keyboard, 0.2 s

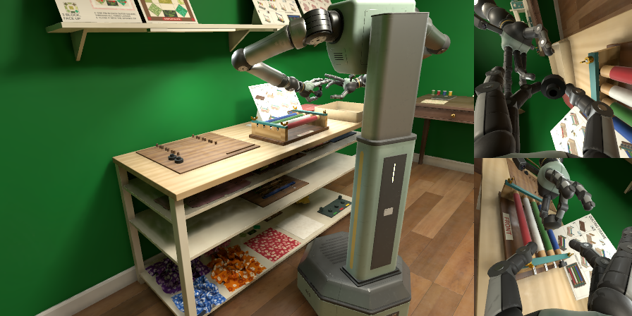R 539 269 1820, -97 26 -4, -22 -71 67, 52, tips 0 -35 145, 23 102 129, 0 34 146, -23 103 129. L 459 272 1799, 77 33 55, -41 91 3, 34, tips 0 27 145, 23 -82 144, 0 -24 146, -23 -78 145. Base. Camera 503, -2 34 94, 100 5 0

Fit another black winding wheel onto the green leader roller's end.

R> a9 r6 w4 L> d14 f1 w7 i2 e1 l1 x15
